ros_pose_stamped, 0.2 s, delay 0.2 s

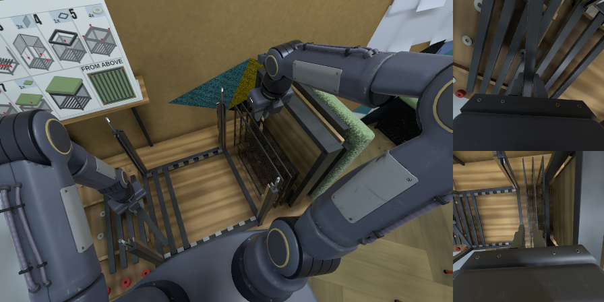R 427 -305 416, 26 -2 -97, 0 -100 2, 16. L 431 180 103, 0 0 -100, 39 -92 0, 20. Base. Camera 40 -28 881, 53 -22 -82, -38 -92 0
right_pose: {position: {x: 0.4272, y: -0.3052, z: 0.4162}, orientation: {x: 0.992, y: 0.000, z: 0.129, w: 0.009}}
right_gripper: {position: 0.0157}
left_pose: {position: {x: 0.4307, y: 0.1795, z: 0.1029}, orientation: {x: -0.980, y: -0.198, z: 0.000, w: 0.001}}
left_gripper: {position: 0.0203}
base: {forward: 0.0000, left: 0.0000, turn_left: 0.000}

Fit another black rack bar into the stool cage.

right_pose: {position: {x: 0.4271, y: -0.3057, z: 0.4161}, orientation: {x: 0.992, y: 0.000, z: 0.128, w: 0.009}}
left_pose: {position: {x: 0.4021, y: 0.0893, z: 0.0990}, orientation: {x: -0.987, y: -0.159, z: 0.011, w: -0.001}}
left_gripper: {position: 0.0093}
base: {forward: -0.0002, left: 0.0000, turn_left: 0.000}
